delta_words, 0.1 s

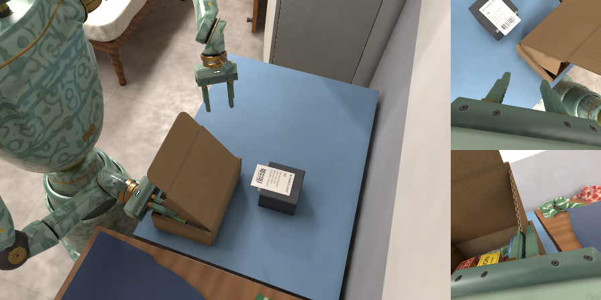R -135 954 452, 91 1 -42, -42 7 -91, 3. L -15 845 734, 10 90 -42, -97 0 -24, 57. Base. Camera 1063, 0 83 56, 100 0 0

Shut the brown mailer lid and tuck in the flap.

R right 1 down 1 tipaway 0 open 2 L left 4 up 21 near 12 tipaway 4 cw 9 tipleft 1 B500500500
